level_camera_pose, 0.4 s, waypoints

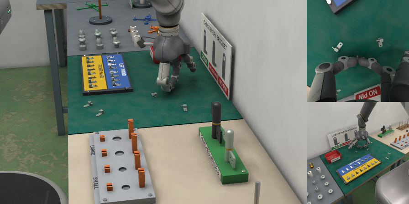R 42 652 1462, 3 100 4, 39 -5 92, 1, tips 0 -13 158, 30 125 157, 0 11 160, -30 124 157. Camera 1446, -1 43 90, 100 2 0
R511663616503600504539495592001t500500500i500500500m500500500r500500500

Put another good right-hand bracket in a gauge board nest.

R500657622504600504553495585000t500503499i500494505m500497498r500493506
